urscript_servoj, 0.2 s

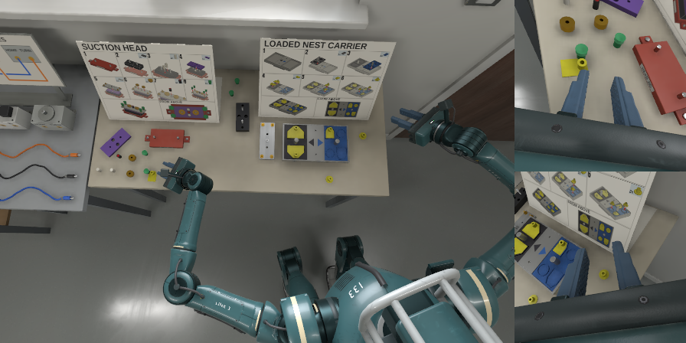R joints 96 65 -83 108 -97 50 17, 566 -230 215, 69 40 -61, 51 -86 0, 30. L joints 75 63 -86 84 -152 71 88, 587 549 49, 49 65 -58, 80 -60 -1, 28. Torso joints 266. Base. Camera 291 276 1095, 21 -4 -98, -20 -98 0
servoj([1.6803, 1.1378, -1.4437, 1.8849, -1.6955, 0.8809, 0.2951]) # right
rq_move(186) # right
servoj([1.3109, 1.1076, -1.4982, 1.4610, -2.6457, 1.2398, 1.5426]) # left
rq_move(189) # left
set_torso([0.266])
set_base([0.000, 0.000, 0.0000])

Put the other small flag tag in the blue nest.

servoj([1.6789, 1.1382, -1.4445, 1.8852, -1.6963, 0.8791, 0.2951]) # right
servoj([1.3316, 1.0799, -1.5312, 1.3512, -2.6332, 1.2461, 1.5740]) # left
